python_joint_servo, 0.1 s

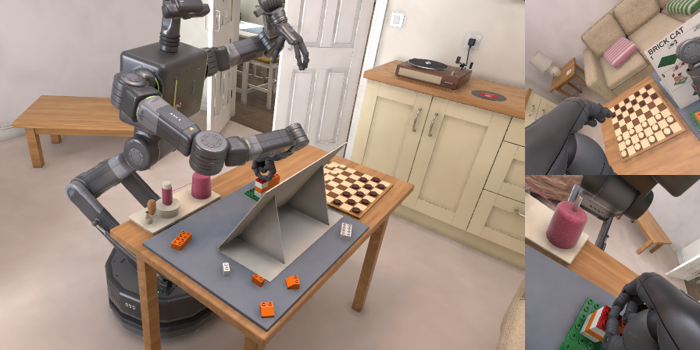R joints 80 16 -82 77 110 -95 -97, 418 -15 84, -1 0 -100, -93 36 1, 0, tips 17 40 107, 19 51 108, 6 44 73, -10 40 65, -22 40 59. L joints 113 62 -52 123 95 -106 51, 379 246 427, 0 0 -100, -99 17 0, 96, tips 15 12 123, 21 -106 124, 4 -106 125, -13 -107 122, -28 -104 102. Torso joints 206. Base. Camera 832 -1169 785, -30 82 -49, 92 38 8
right.servo_j([1.404, 0.277, -1.433, 1.350, 1.925, -1.653, -1.693])
right.gripper.move(0.000)
right.move_thumb(0.017, 0.040, 0.107)
right.move_index(0.019, 0.051, 0.108)
right.move_middle(0.006, 0.044, 0.073)
right.move_ring(-0.010, 0.040, 0.065)
right.move_little(-0.022, 0.040, 0.059)
left.servo_j([1.964, 1.080, -0.908, 2.141, 1.651, -1.848, 0.885])
left.gripper.move(0.096)
left.move_thumb(0.015, 0.012, 0.123)
left.move_index(0.021, -0.106, 0.124)
left.move_middle(0.004, -0.106, 0.125)
left.move_ring(-0.013, -0.107, 0.122)
left.move_little(-0.028, -0.104, 0.102)
torso.move(0.206)
base.move(0.000, 0.000, 0.000)

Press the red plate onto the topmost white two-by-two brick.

right.servo_j([1.394, 0.274, -1.436, 1.341, 1.916, -1.647, -1.703])
right.move_thumb(0.018, 0.041, 0.106)
right.move_index(0.020, 0.049, 0.107)
right.move_middle(0.006, 0.044, 0.070)
right.move_ring(-0.010, 0.040, 0.062)
right.move_little(-0.021, 0.039, 0.056)
left.servo_j([1.963, 1.080, -0.908, 2.140, 1.650, -1.847, 0.884])
